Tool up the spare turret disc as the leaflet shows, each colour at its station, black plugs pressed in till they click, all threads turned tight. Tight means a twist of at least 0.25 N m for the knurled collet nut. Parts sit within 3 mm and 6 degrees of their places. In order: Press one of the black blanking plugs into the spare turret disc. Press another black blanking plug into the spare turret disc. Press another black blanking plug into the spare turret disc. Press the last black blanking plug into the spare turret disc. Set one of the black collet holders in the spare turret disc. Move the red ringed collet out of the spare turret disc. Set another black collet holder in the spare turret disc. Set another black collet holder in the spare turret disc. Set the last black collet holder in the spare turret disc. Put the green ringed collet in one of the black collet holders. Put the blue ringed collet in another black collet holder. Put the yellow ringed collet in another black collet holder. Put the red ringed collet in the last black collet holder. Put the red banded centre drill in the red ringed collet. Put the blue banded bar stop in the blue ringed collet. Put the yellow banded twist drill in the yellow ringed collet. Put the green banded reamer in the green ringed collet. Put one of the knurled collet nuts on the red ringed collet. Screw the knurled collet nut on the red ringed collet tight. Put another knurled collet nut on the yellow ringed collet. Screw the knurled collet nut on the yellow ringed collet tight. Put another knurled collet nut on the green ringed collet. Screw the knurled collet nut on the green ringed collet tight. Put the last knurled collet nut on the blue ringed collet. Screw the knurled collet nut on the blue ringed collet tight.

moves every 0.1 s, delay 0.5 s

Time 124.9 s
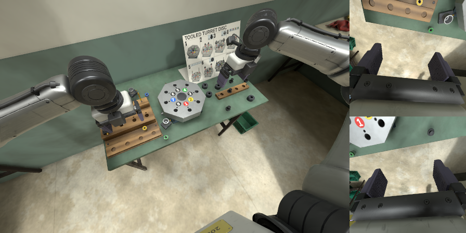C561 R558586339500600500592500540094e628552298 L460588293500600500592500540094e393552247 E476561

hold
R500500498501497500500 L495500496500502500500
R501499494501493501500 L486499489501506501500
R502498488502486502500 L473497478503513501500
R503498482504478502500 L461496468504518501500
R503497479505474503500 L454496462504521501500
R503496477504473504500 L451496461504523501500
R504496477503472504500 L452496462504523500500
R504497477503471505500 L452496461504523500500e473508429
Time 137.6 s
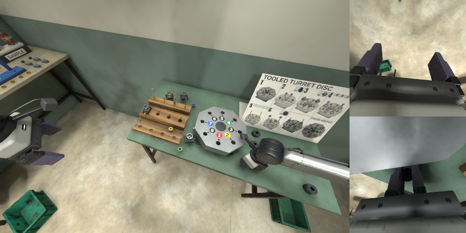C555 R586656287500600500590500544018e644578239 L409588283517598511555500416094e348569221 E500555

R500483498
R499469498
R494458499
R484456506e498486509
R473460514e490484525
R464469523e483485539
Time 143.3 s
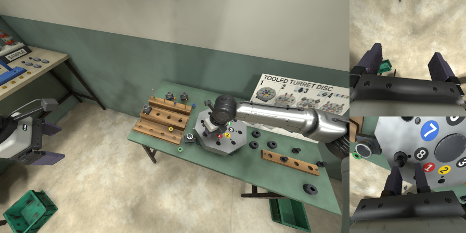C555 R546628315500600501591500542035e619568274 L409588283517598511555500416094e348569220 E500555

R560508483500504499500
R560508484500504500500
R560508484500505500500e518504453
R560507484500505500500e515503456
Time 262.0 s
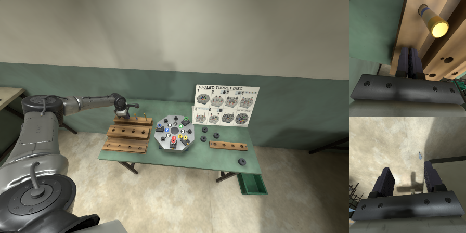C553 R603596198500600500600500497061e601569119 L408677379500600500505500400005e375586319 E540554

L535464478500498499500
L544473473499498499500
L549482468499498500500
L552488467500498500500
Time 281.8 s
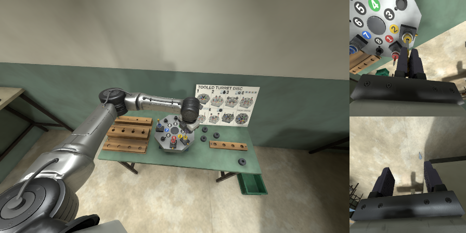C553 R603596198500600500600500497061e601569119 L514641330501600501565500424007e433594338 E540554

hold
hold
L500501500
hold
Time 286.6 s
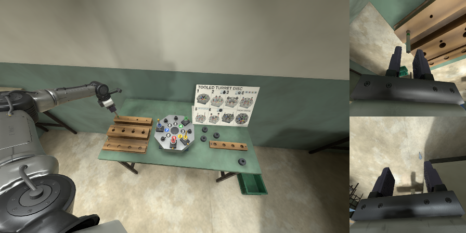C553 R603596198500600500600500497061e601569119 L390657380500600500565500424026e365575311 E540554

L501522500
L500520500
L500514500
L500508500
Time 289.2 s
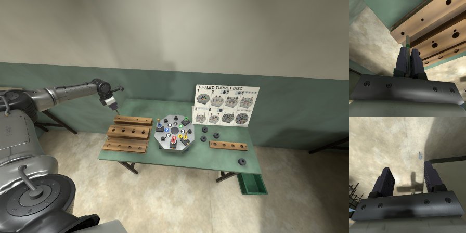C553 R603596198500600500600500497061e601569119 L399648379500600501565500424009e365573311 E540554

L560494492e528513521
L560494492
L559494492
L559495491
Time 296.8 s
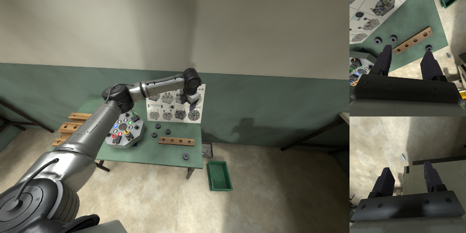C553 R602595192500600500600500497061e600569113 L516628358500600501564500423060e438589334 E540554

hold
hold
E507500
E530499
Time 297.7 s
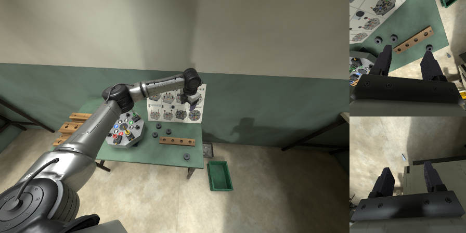C553 R603595192500600500600500497061e601569113 L517628358500600501564500423060e439589334 E541554

hold
hold
hold
hold
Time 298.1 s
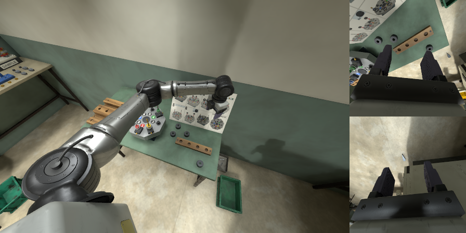C553 R593595170500600500595500470061e570569094 L555628352501600500541500409060e473589350 E562552

hold
hold
hold
L496508494500500500497
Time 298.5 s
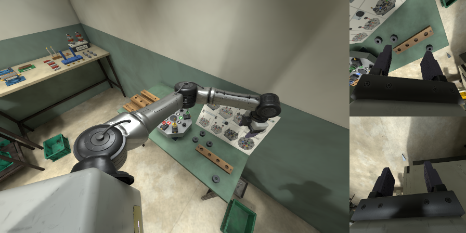C551 R566593146500600500581500441061e520567081 L589626331501600500510500400060e511587355 E575552

L490517486
L483529476
L478537468
L475543464
L474544464
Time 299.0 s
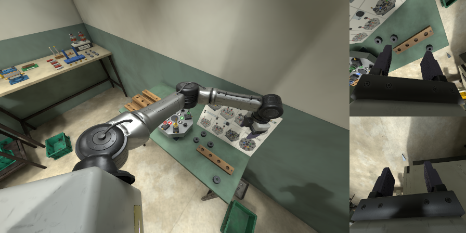C552 R565598140500600500579500439061e517571077 L592632324501600500507500400060e514592351 E575552

L474544464
L474543464e496522493
L475543464
L475543464
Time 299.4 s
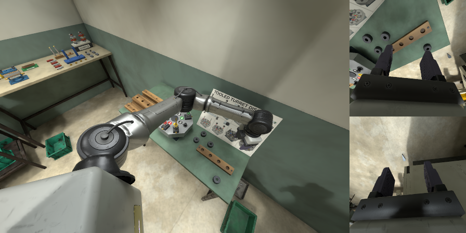C552 R565598140500600500579500439061e517571077 L583647312501600501507500400057e511601351 E575552

L476544465499500501500
L478542470
L485533479
L492523489
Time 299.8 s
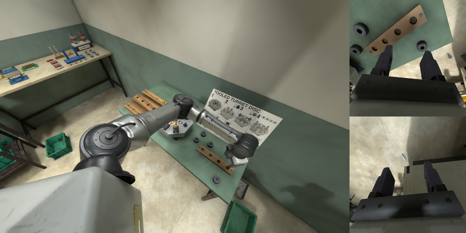C552 R565598140500600500579500439061e517571077 L571666296501600500507500400057e508612348 E575552

L497512496
hold
hold
hold
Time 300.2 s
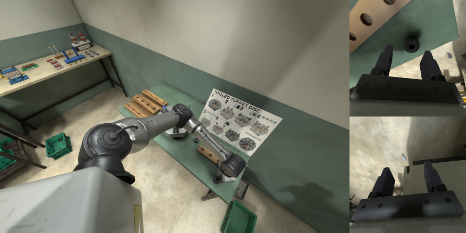C551 R564597142500600500580500439061e516570079 L561682285500600500508500400057e505621343 E575552

hold
L500505499
L500512499
L500518499
L500521499
L500516500
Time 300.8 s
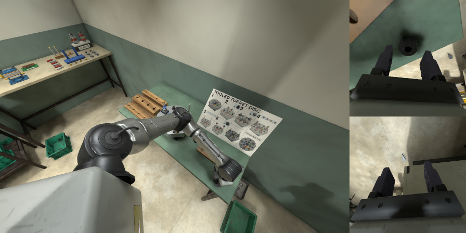C552 R565598140500600500579500439061e517571077 L561686282500600500507500400057e507624341 E575552

L500510500e501501498
hold
L500501500
L500500500
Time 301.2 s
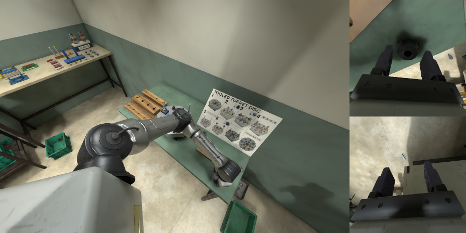C552 R565598140500600500579500439061e517571077 L561692282500600500508500400057e506627339 E575552

L500500500500500500460
L500500500500500500460
L500500500500500500460
hold
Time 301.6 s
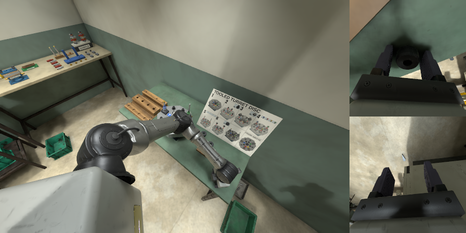C552 R565598140500600500579500439061e517571077 L561696282500600500507500400057e507627338 E575552

hold
L500500500500500500460
L500500500500500500460
hold
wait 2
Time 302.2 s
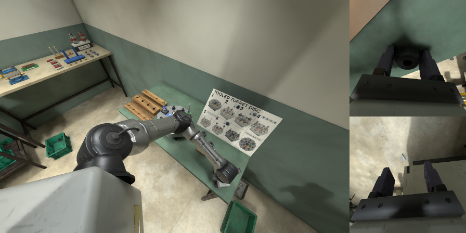C552 R565598140500600500579500439061e517571077 L561696282500600500507500400043e506627338 E575552

L499492501500499500500
L498483502500498500500
L493469508500492500500
L486459515500486500500
L478458524500479500500
L471463530500475501500
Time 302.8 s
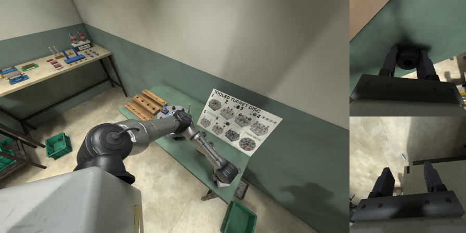C552 R565598140500600500579500439061e517571077 L561696282500600500508500400040e506627339 E575552

L466467534500473501500e464479532
L464470537500473500500e459476532
L464472538500473500500e456474529
L464473538500473501500
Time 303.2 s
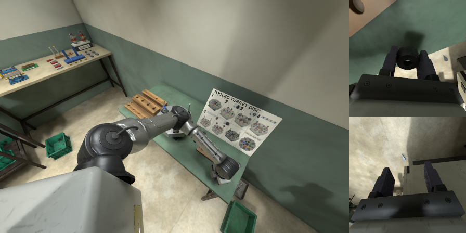C551 R565593145500600500580500440061e517567081 L555677291501600500524499403040e498617351 E575552

L464473538500473501500
L464473538500473500500
L463474538500473500500
L463474538500473500500
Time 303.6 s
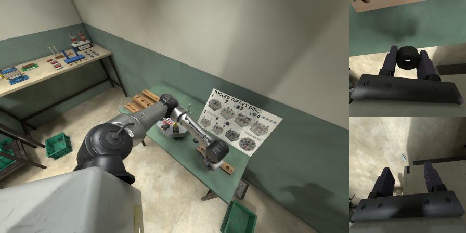C552 R565598140500600500579500439061e517571077 L542667302501600500559499420040e483611361 E575552

L463473537500473501500
L464473537500473501500
L464473538500473500500
L463474538500473500500
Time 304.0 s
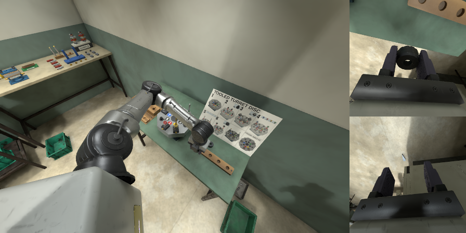C552 R565598140500600500579500439061e517571077 L527655318501600500587499450040e461596370 E575552

L463476539500473500500e450451483
L463481539500473500500e454459479
L464493537500474500500
L466506534500477501500
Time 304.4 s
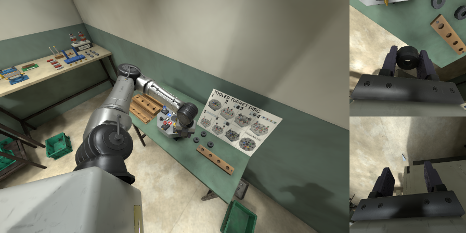C552 R565598140500600500579500439061e517571077 L511644335500600500599500489040e438574371 E575552

L475520525500483501500
L485528516501489500500
L494525508501495500500
L498517502
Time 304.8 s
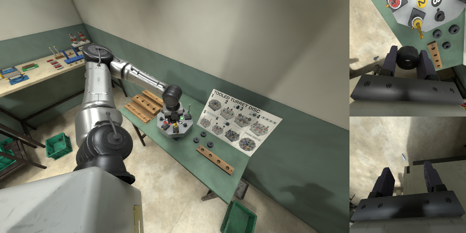C552 R565598140500600500579500439061e517572077 L495635351501600500595499530040e418556363 E575552

L500508500500500500500
L500503500
L500500500
hold
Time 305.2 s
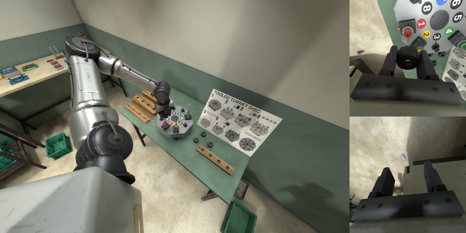C552 R565598140500600500579500439061e517571077 L485644361500600500586500551040e417553362 E575552

L500500500
L500503500
L500508500
L500514500
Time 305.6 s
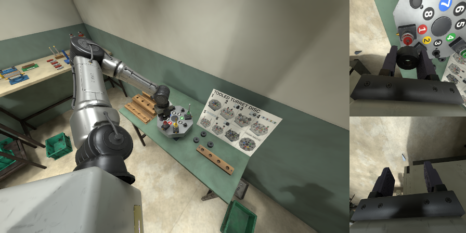C552 R565598140500600500579500439061e517571077 L485647361500600500586500551040e418554362 E575552

L500519500
L500523500
L500525500
L500521500
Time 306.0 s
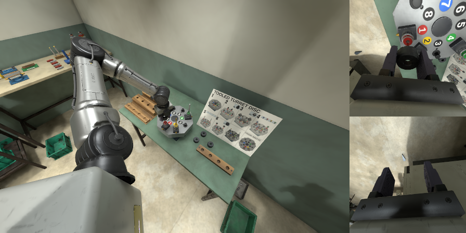C552 R565598140500600500579500439061e517571077 L485649361500600500586500551040e418555363 E575552

L500514500
L500509500
L500507500
hold
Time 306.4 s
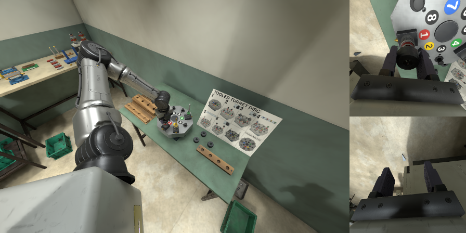C552 R565598140500600500579500439061e517571077 L485659361500600500586500551040e423560365 E575552

hold
hold
hold
L500502501500508500500
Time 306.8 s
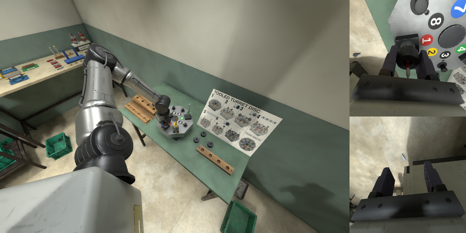C552 R565598140500600500579500439061e517571077 L485663361500600500586500551040e425562367 E575552

L500501501500517500500
L500501501500527500500
L500501500500536500500
L500501500500544500500e500502500
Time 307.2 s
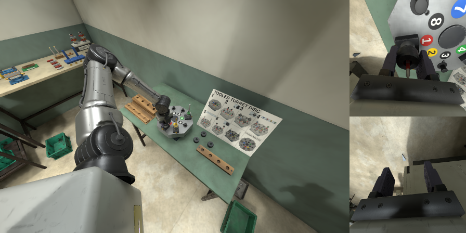C552 R565598140500600500579500439061e517571077 L485663361500600500586500551040e425562367 E575552

L501501500500550500500
L501501500500552500500
L501501500500552500500
L501501500500553500500
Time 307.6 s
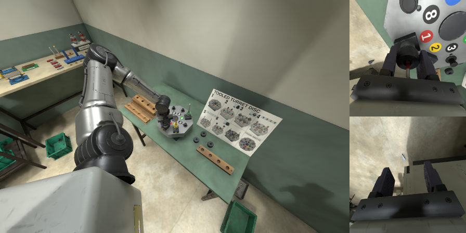C552 R565598140500600500579500439061e517571077 L485663361500600500599500516040e425561367 E575552

L501501500500553500500
L501501500500552500500
L501501500500552500500
L501501499500552500500
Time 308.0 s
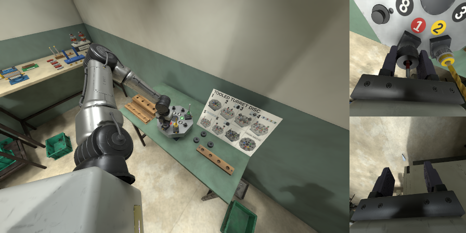C552 R565598140500600500579500439061e517571077 L485663361500600500583500444040e426561367 E575552

L501501499500552500500e499503500
L501501499500552500500
L501501499500552500500
L501501499500552500500
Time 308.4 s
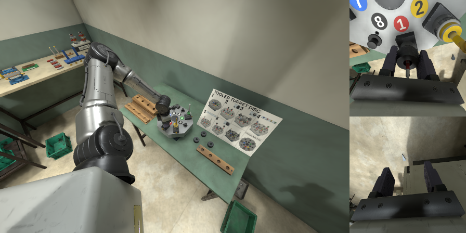C552 R565598140500600500579500439061e517571077 L485663361500600500520500402040e427560367 E575552

L500501499500552500500
L500501499500551500500
L500501499500548500500
L500501499500538500500
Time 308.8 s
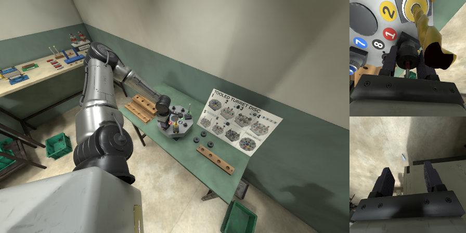C551 R564597142500600500580500439061e516570078 L483662363500600500446500416040e425559368 E575552

L500501499500527500513
L500501499500517500500
hold
L500501499500494500500
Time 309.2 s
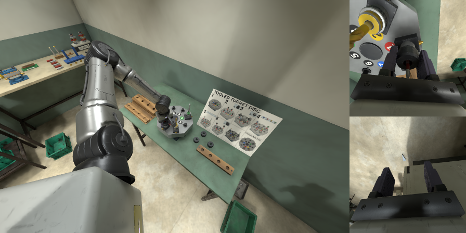C552 R565598140500600500579500439061e517571077 L485663361500600500403500476040e428559367 E575552

L500501499500482500500
L501500500500469500500
L501500500500460500500
L500500500500452500500
